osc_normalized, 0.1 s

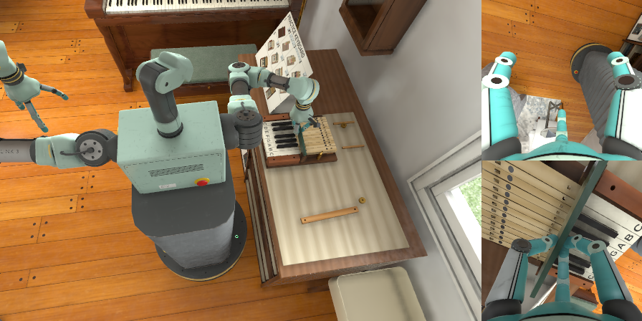R 201 -501 112, -10 -10 -99, 11 99 -11, 4, tips 0 -15 145, 7 5 143, -3 5 145. L 289 454 300, 0 0 -100, 64 -77 0, 142, tips 0 82 147, 71 -41 147, -71 -41 147. Base. Camera -415 -82 1082, 46 -13 -88, -18 -98 5

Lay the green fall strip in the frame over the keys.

[0.001, 0.000, -0.007, 0.002, -0.023, 0.002, 0.69, 0.000, 0.000, 0.000, 0.000, 0.000, 0.000, 0.000, 0.000, 0.000, 0.000, 0.000, 0.000, 0.000, 0.000, 0.000, -1.00, 0.000, 0.000, 0.000, 0.000, 0.000, 0.000, 0.000, 0.000, 0.000, 0.000, 0.000, 0.000]
